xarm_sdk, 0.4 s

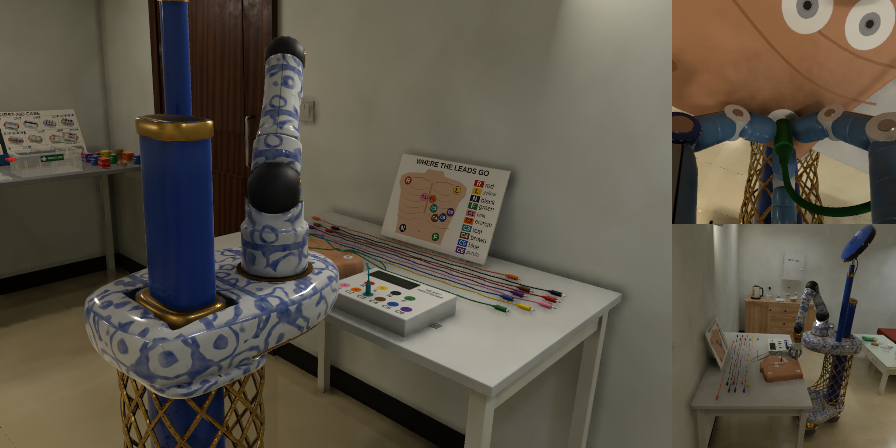R 306 246 53, 1 0 -100, -1 -100 0, 13, tips 0 -15 132, 13 7 132, -12 7 132. Base. Camera -685 -889 614, 69 67 -28, 70 -72 3
arm.set_servo_cartesian([306.1, 245.9, 53.4, 179.9, -0.5, -0.7])
arm.set_gripper_position(78)
arm.move_thumb(0.0, -15.0, 132.1)
arm.move_index(12.8, 7.5, 132.4)
arm.move_middle(-12.1, 6.9, 131.6)
base.move(0.0, 0.0, 0.0)

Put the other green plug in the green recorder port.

arm.set_servo_cartesian([306.2, 245.9, 62.6, 179.9, -0.5, -0.7])
arm.set_gripper_position(143)
arm.move_thumb(0.0, -20.8, 132.1)
arm.move_index(17.2, 10.2, 132.3)
arm.move_middle(-17.0, 9.7, 132.6)
base.move(0.0, 0.1, 0.0)
